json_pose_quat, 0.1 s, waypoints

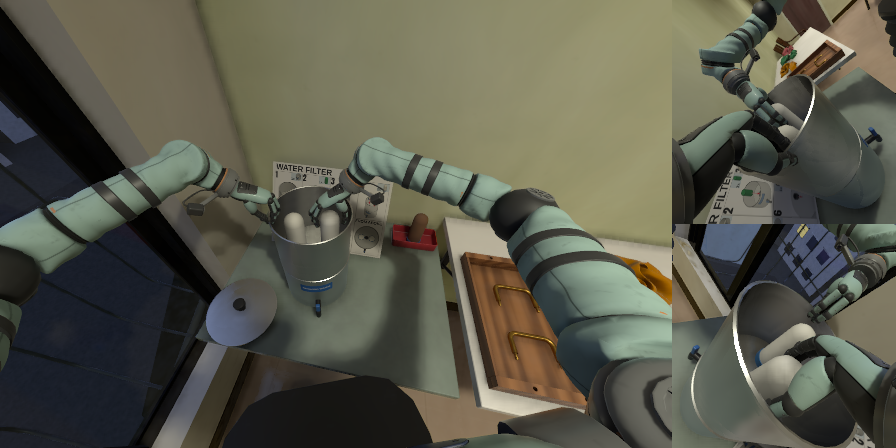R 514 -66 295, -1 -1 -100, 5 100 -1, 57, tips 13 4 105, 18 74 105, 4 74 105. L 511 86 328, 0 -14 -99, -1 99 -14, 0, tips 13 -35 104, 18 -44 104, 3 -43 105. Base. Camera 105 -13 728, 67 -11 -73, -16 -99 1
{"right": {"position": [0.514, -0.066, 0.295], "rotation": [0.003, -0.027, -1.000, 0.003], "gripper": 0.057, "thumb": [0.013, 0.004, 0.105], "index": [0.018, 0.074, 0.105], "middle": [0.004, 0.074, 0.105]}, "left": {"position": [0.511, 0.086, 0.328], "rotation": [0.000, -0.004, 0.998, -0.069], "gripper": 0.000, "thumb": [0.013, -0.035, 0.104], "index": [0.018, -0.044, 0.104], "middle": [0.003, -0.043, 0.105]}, "base": [0.000, 0.000, 0.000]}

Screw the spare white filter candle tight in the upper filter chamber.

{"right": {"position": [0.513, -0.064, 0.295], "rotation": [0.003, 0.198, -0.980, -0.001], "thumb": [0.014, 0.004, 0.105], "middle": [0.004, 0.075, 0.105]}, "left": {"position": [0.511, 0.087, 0.328], "rotation": [0.001, -0.005, 0.998, -0.068], "thumb": [0.018, -0.073, 0.077], "index": [0.016, -0.017, 0.087], "middle": [0.005, -0.025, 0.092]}}
